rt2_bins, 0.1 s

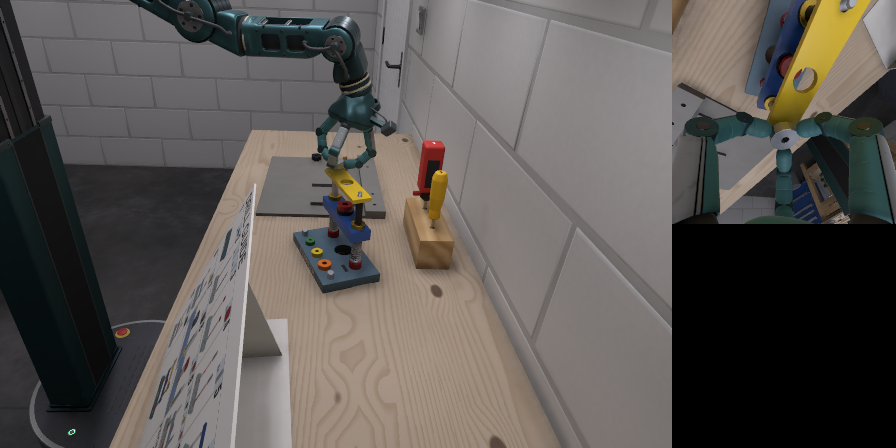R 628 -159 186, -29 -6 -96, -94 -19 29, 31, tips 0 -24 136, 21 12 136, -21 12 137. Base. Camera 580 -1007 547, 6 86 -51, 100 -4 4

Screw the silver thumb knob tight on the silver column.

0 128 128 128 128 128 172 189 128 126 128 130 130 128 125 130 128 128 128 128
